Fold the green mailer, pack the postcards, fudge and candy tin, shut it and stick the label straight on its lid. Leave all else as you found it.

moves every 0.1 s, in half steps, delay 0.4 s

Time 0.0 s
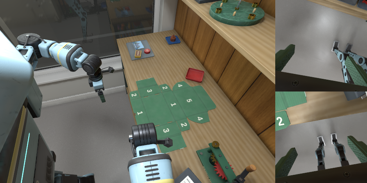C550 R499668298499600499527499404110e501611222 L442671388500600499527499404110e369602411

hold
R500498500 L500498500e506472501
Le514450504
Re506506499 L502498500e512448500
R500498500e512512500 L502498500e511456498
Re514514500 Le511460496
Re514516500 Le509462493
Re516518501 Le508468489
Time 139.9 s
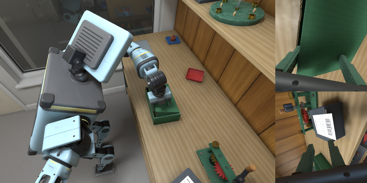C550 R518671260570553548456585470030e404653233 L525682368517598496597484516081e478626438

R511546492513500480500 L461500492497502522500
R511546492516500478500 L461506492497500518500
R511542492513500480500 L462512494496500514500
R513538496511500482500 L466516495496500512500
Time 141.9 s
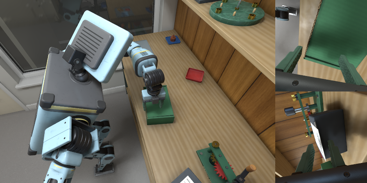C550 R527686261579526555478596485030e407672235 L512678366499600492599502516080e478626439

R500498502 L509488599473562494460e476534614
R503498505494500509500 L507488596475564492469
R507492507487500518500 L507490594477564492500
R513482510484500522500 L507490584481564491500
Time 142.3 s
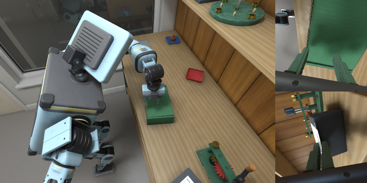C550 R527686260579526555478596485002e407672235 L513677374499599485600500497046e477628450

R516474513484498522500e531440483 L509492570487564490500
R514470512486498522500 L511494548499562484500
R515466510487500520500 L511498530507562479500
R517460511490502515500 L512500516514562474500
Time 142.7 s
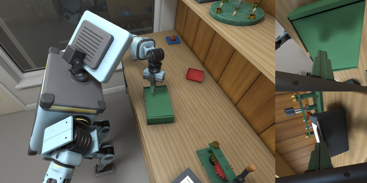C550 R527684261578532553473595482000e408667233 L514674394493595468588490453000e471636472

R518456513492500511500 L515500510517560472500
R520454515495500507500 L515500508517560470500
R519454521497498504500e521490495 L513500506517556472500e501482492
R514460539498492502500e533492497 L508500503511536483500
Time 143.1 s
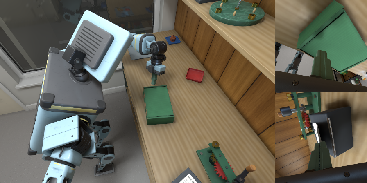C550 R531677263571550550459587472000e415655230 L516673406489595470555481419000e470640476

R507470558500486502500e537498498
R499482585502480500500e538498500 L502500500
R491492604503474496500e536502500 L502500500500500500500
R486498615503468496500
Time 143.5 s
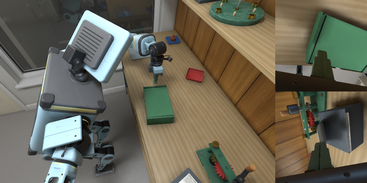C550 R535668267568556547454583468000e423650229 L519673408499599484511484402000e471637474

R485496617505468495500
R485502619505468497500
R485500619507468497500
R483500619507468497500
